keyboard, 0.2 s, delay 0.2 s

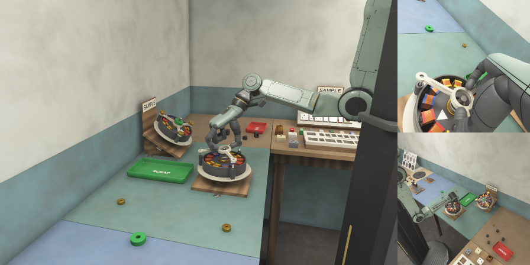R 92 386 943, 3 99 -12, -97 0 -25, 26, tips 22 26 129, 22 87 131, 8 54 75, -14 52 67. Base. Camera 512, 0 32 95, 100 0 0

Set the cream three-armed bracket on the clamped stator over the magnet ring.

> x15
